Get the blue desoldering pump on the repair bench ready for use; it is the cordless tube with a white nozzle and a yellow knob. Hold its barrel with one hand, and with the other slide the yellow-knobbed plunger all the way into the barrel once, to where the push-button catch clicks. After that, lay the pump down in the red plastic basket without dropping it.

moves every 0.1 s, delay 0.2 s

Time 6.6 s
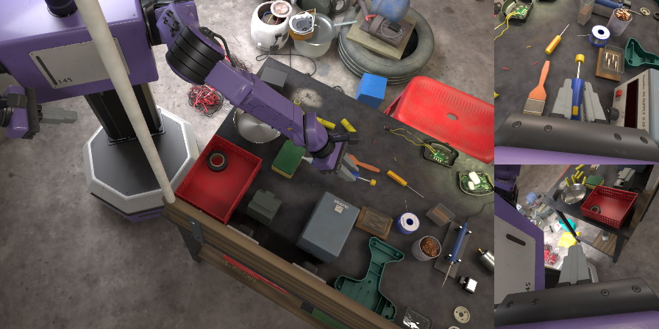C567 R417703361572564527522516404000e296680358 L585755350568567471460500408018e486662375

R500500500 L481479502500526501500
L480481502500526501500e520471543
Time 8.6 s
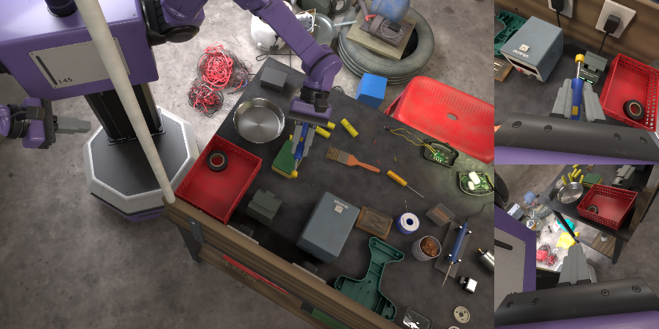C567 R424711358571565528523516404000e301679352 L543732354480567429404500528018e494639410

R540534489495494499500 L454498510500527501500
R542532490495493498500 L451499510500526500500
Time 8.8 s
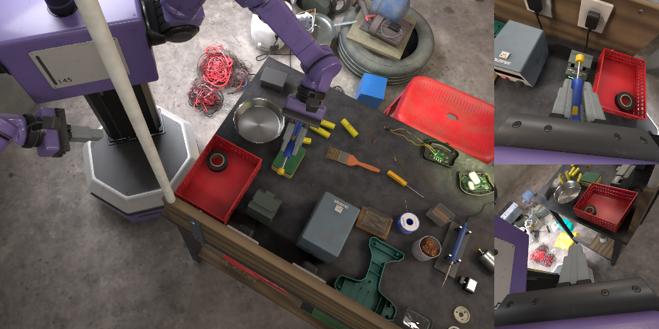C567 R430717356571565528524515404000e307678348 L537731355470567432409500541018e494639412

R544529491494492498500 L447500510501526500500
R546527493494492498500 L442501510501526500500
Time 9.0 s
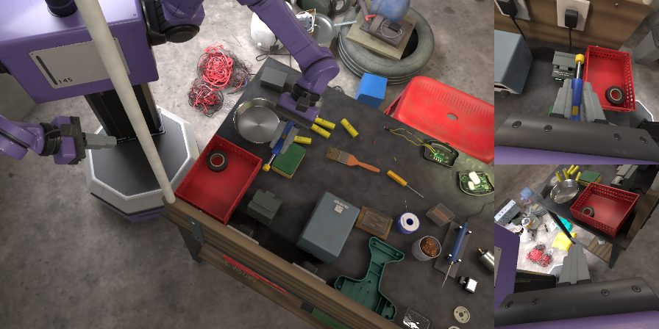C567 R436723354570565529527513405000e314678343 L530731356460567437416500554018e494638413

R547523494493492498500 L436503511501526500500
R548520496494492498500 L432505511500525500500
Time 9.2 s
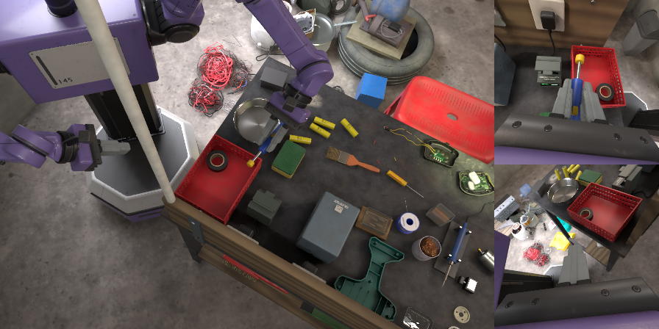C567 R443728353570565530531510406000e322679338 L522731358451567444425500566018e492637415

R546516498494493498500 L435506511500522500500
R541512499495494498500 L441506509500518500500e482495501
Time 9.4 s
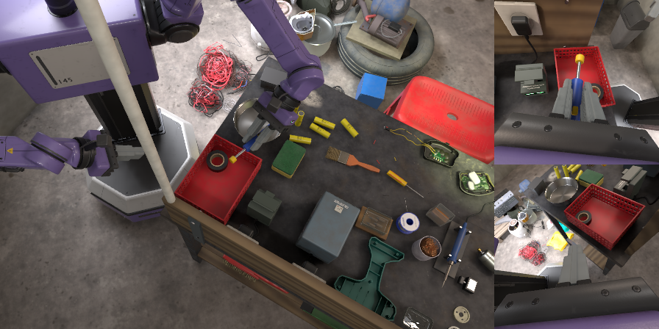C567 R450732352569566531536507407000e330680335 L512731359444567452435500576018e490636416

R532507500 L454506507500513500500e485497499
R524504501498498499500 L466505505500509501500
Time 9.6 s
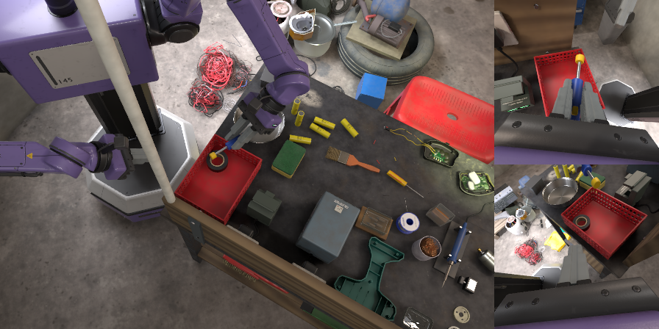C567 R458735352568566532540504408000e338682332 L501732360438567459445500584018e487635417

R514501500499499499500 L480503503
hold
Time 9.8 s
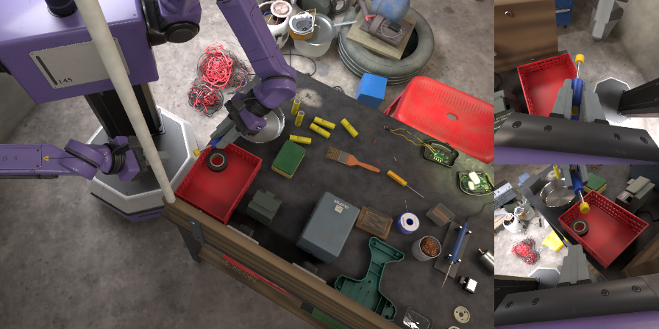C567 R464737352567566533543501410000e345683331 L492733361435567465452500588018e484634417

R503500500
L499500500
